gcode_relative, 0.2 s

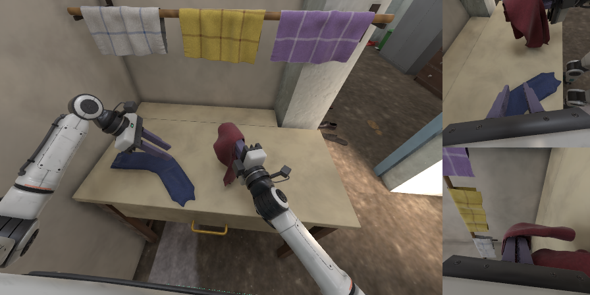R 555 16 950, 90 43 0, -5 11 -99, 6. L 509 241 880, 19 -53 -83, -94 -33 0, 38. Base. Head 6 49. Camera 148 8 1339, 66 7 -75, 10 -100 0

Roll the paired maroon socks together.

T1 G91 G1 X1.4 Y-19.1 Z-12.5 A0.0 B0.0 C-1.0 S7.2
